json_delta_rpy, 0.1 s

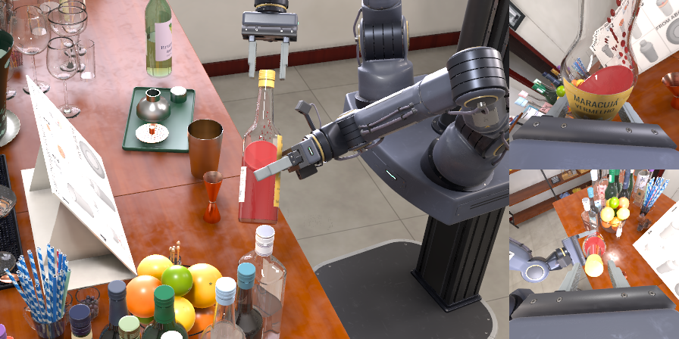R 498 -3 384, 33 61 -72, 85 -53 -6, 50. L 574 122 234, 96 -4 -27, -22 -70 -68, 78. Base. Camera 1232 1271 1294, -39 -68 -62, -89 45 6

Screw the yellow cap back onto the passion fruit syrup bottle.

{"right": {"position": {"x": -2.4, "y": -4.7, "z": 4.5}}, "left": {"grip": 0.62}}
